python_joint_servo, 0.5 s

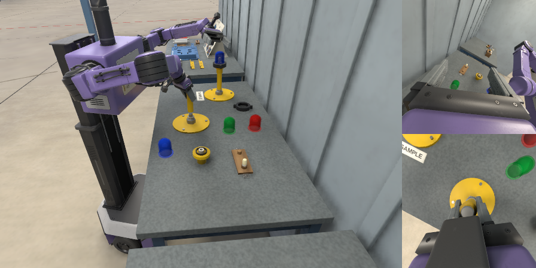R joints 106 9 76 117 -86 -68 81, 355 130 914, 27 36 -89, 80 -60 0, 35. L joints 99 97 94 120 -13 -50 149, 479 262 1148, 50 -84 -20, -81 -54 22, 94. Torso joints 701. Base. Camera 644 -917 1418, -18 81 -56, 98 21 -3
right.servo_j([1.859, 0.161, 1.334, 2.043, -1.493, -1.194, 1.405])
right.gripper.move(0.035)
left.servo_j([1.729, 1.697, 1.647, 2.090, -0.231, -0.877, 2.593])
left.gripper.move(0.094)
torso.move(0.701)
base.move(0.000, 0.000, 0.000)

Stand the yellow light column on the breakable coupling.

right.servo_j([1.840, 0.150, 1.307, 2.039, -1.537, -1.174, 1.418])
right.gripper.move(0.025)
